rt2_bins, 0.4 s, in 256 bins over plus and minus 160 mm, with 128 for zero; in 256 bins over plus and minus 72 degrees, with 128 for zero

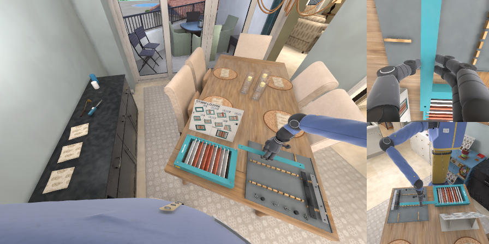R 734 -389 126, 1 -1 -100, -100 3 -1, 28, tips 0 -26 176, 15 24 178, -15 24 178. Base. Camera 130 19 976, 61 23 -76, 35 -94 -1

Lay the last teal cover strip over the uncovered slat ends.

0 125 199 127 128 128 128 233 128 128 128 128 128 128 128 128 128 128 128 128
